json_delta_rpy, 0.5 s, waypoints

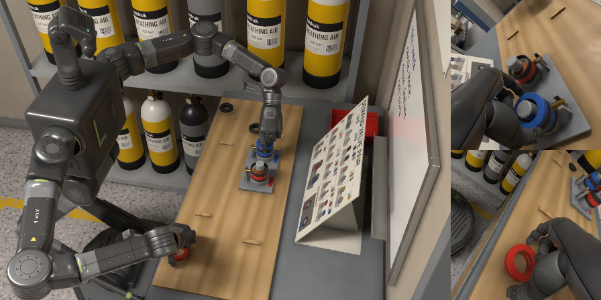R 361 -254 854, 0 0 -100, 5 100 0, 49, tips 15 3 125, 15 91 125, 6 43 74, -10 40 66, -21 39 60. L 548 178 915, 1 0 -100, -6 100 0, 31, tips 16 -16 124, 14 -79 125, 7 -45 63, -10 -43 56, -22 -42 51. Base. Camera 735 -979 2049, -19 68 -70, 97 23 -5

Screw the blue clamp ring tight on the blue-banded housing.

{"right": {"position": {"x": 0.3, "y": 0.1, "z": 0.0}, "grip": 0.52, "thumb": {"thumb_x": 0.1, "thumb_y": -0.5, "thumb_z": 0.0}, "index": {"index_x": 0.0, "index_y": -0.1, "index_z": 0.9}, "middle": {"middle_x": 0.0, "middle_y": 0.0, "middle_z": 0.1}, "ring": {"ring_x": 0.0, "ring_y": -0.1, "ring_z": 0.0}, "little": {"little_x": 0.6, "little_y": -0.2, "little_z": 0.0}}, "left": {"position": {"x": -0.1, "y": 0.2, "z": 0.5}, "rotation": {"roll": 0.0, "pitch": 0.1, "yaw": 0.4}, "grip": 0.17, "thumb": {"thumb_x": -6.1, "thumb_y": -16.2, "thumb_z": -2.9}, "index": {"index_x": 2.5, "index_y": 17.4, "index_z": -2.5}, "middle": {"middle_x": 0.0, "middle_y": 0.0, "middle_z": -0.1}, "ring": {"ring_x": -0.4, "ring_y": 0.4, "ring_z": 0.2}, "little": {"little_x": 0.4, "little_y": 0.0, "little_z": 0.1}}, "base": {"forward": -0.1, "left": 0.0, "turn_left": 0.0}}
